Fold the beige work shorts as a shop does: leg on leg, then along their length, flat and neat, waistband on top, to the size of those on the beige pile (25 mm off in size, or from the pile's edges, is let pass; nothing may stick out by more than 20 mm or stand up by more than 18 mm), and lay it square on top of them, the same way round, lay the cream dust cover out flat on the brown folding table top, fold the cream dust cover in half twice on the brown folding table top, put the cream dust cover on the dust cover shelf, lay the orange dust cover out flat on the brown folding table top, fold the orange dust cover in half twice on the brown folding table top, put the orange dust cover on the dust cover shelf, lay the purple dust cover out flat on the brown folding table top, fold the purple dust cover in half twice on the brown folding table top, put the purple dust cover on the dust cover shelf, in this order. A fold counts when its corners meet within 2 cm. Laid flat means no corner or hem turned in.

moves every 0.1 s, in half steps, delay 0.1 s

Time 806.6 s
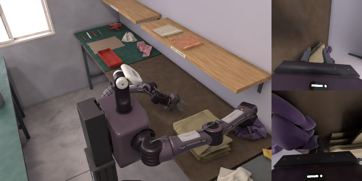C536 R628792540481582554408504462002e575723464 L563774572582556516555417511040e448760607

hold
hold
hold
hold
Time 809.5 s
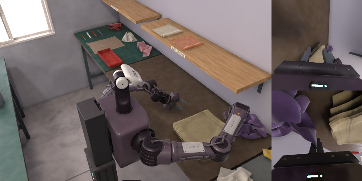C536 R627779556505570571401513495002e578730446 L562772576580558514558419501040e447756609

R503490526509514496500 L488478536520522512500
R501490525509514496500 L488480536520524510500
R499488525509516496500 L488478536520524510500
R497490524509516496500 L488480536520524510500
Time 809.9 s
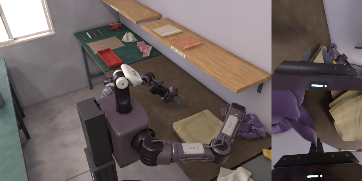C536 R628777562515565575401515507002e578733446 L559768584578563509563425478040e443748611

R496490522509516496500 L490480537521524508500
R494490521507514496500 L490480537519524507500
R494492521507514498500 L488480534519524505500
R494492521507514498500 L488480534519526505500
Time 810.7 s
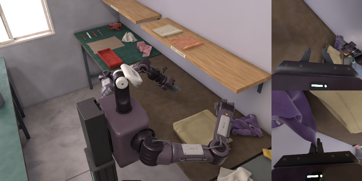C536 R626774573534556576406517530002e577737448 L555760600573569498552444435040e437738613

R492494512502510499500 L494486521514518502500
R494496507502506499500 L497492512508512500500
R498496501 L497496503
hold
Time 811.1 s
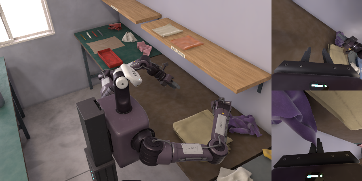C536 R625773575538554575408518534002e577738450 L555758604572569496545449427040e436736613

hold
hold
hold
B500503500
B500511500
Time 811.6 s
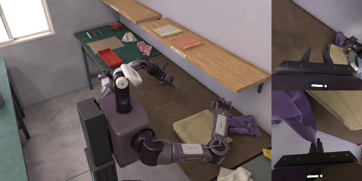C536 R625773575538554575408518534002e576738450 L554758604572569496545449427040e436736614

B500522500
B500532499
R495498505498502499500 B500540499
B500547500
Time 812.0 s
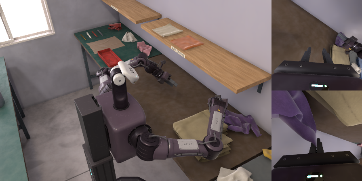C536 R619773586539554575408518535002e570738462 L549758615572569496545449427040e430736625

B501553500
B501557499
B500559499
B500559499
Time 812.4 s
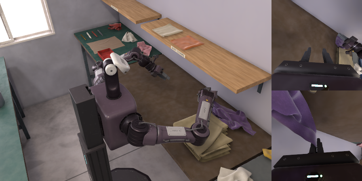C536 R608773609539555574408518535002e559738484 L538759638572569496545449427040e419736648

B500558499
B500554499
B501549500
B501543500
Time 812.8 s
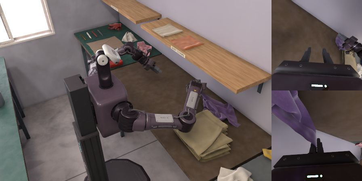C536 R597773630539555574408518535002e548738505 L527758660572569495545449427040e409737670

B500536499
B500527499
B500517500
B500507500
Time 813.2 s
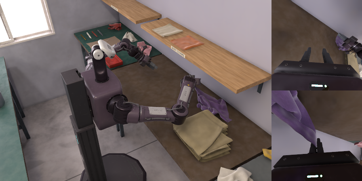C536 R591773642539555574408518535002e543738516 L521758671572569495545449427040e404737681

hold
hold
hold
hold
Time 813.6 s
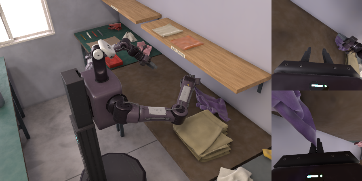C536 R592773641539554574408518536002e543738516 L522758670572569495545449427040e403737681

R498498499
L499498498
hold
hold
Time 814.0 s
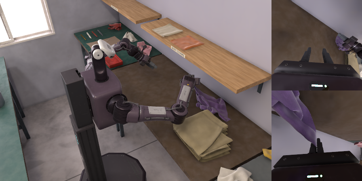C536 R592773641539555574408518536002e543738517 L522758671572569495545449427040e403736681

hold
B500501500
B500507500
B500518500
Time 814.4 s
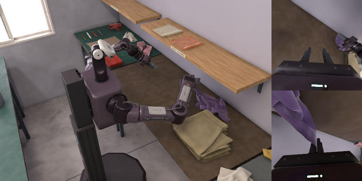C536 R592773642539554574408518536002e542738518 L521758671572569496545449427040e403736682

B499530500
B499540500
B499547501
B498553501
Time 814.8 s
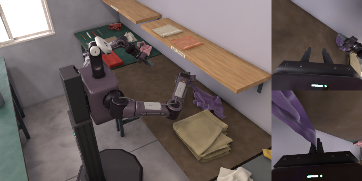C536 R583773657539554574408518535002e534738532 L513758686572569496545449427040e395736697

B498556500
B499557500
B499556501
B498552500
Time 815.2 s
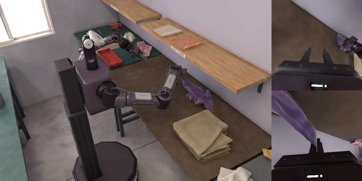C536 R571773680539555574408518535002e522738555 L501758709572569496545449427040e383736719

B498547500
B499539500
B500530500
B500519500
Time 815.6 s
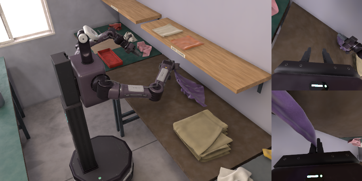C536 R562773695539555574408518535002e514738570 L492758725572569495545449427040e375737735

B500508500
hold
hold
hold
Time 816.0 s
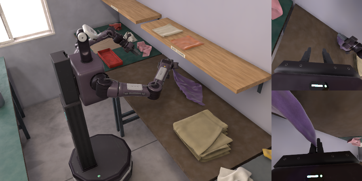C536 R562773696539554574408518535002e513738572 L492758726572569496545449427040e374737737

hold
hold
L499498498
hold
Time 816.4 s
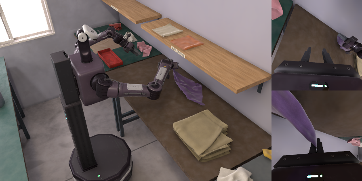C536 R562773697539555574408518535002e513738572 L492758726572569496545449427040e373736737

hold
hold
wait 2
R499500498e498496506 L499500498e502498501
Re498494506 Le498490499
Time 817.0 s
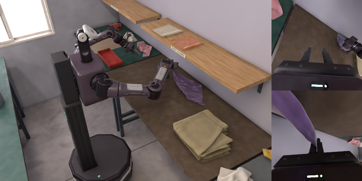C536 R562773697539555574408518535002e513738572 L492759726572569496545449427040e373736737

Re496490505 Le496486499
Re496488505 Le497482497
Re496486505 Le494476498
Re496484505 Le492474498
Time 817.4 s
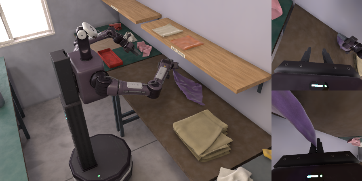C536 R562773697539555574408518535002e512735572 L492758726572569495545449427040e371731736

Re494482507 Le493472496
Re494478507 Le493468496
Re494478507 Le495466496
Re493478509 Le495466496
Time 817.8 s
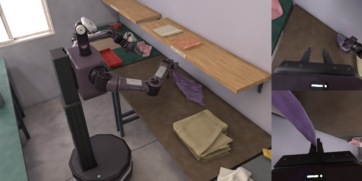C536 R562773697539555574408518535002e511730573 L492759726572569495545449427040e369723735

Re493476509 Le497468497
Re493476509 Le499470498
Re493478511 Le499472498
Re493476511 Le501474498
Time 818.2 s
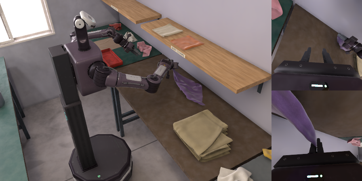C536 R562774697539555574408518535002e510725574 L492759726572569496545449427040e367714735

Re492476512 Le501476496
Re490476514 Le503476497
Re492478512 Le503478497
Re492482512 Le503484497
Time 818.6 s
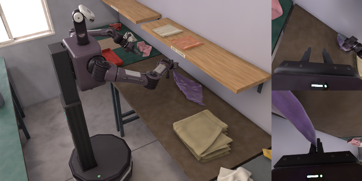C536 R562773697539555574408518535002e509719575 L492759726572569496545449427040e367708734

Re493486511 Le505490497
R499494498e495488511 L499496498e504492499
Re495490509 Le504496499
hold
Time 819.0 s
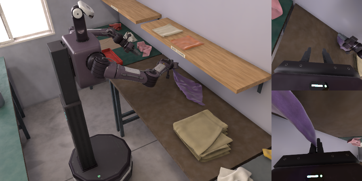C536 R562773697539555574408518535002e508716576 L492759726572569496545449427040e366704734

L499496498
hold
hold
hold
R487496496502504507500 L496496499504504501500
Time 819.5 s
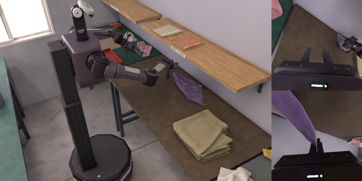C536 R562773697539555574408518535002e507716576 L492759726572569496545449427040e366704734

R470494496503506513500 L496496499506508500500
R454492495505510520500 L498496501508510500500
R443488495507514527500 L496498501510514501500
R441488490506514531500 L496496501512516501500
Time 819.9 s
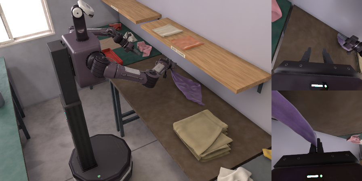C536 R556773697537557574409508540002e507717574 L492758727571570495541452423040e367704734

R442486484506514531500 L496498501512514501500
R443486480507516529500 L498498499513514499500
R444486476507518529500 L499498498511514499500
R447484473507518529500 L499496498510512501500
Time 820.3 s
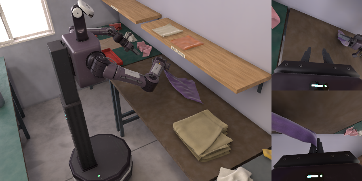C536 R542770693532561572416483552002e506722566 L491758727571571493530461413040e367703734

R451482468507516527500 L497496495510512501500
R454482464507518527500 L498498493508512500500
R455480461507518529500 L498498493506510500500
R457478459505518526500 L498498493506508500500
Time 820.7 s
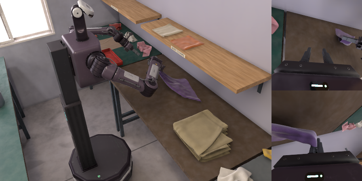C536 R531766686529564571430463561002e504725559 L491758727569571491522467408040e367703734

R460478458505518526500 L498498493508510500500
R460480456505518526500 L498498491508510500500
R463480454506518524500 L498498491506508500500
R463480454504516524500 L497498489506508500500
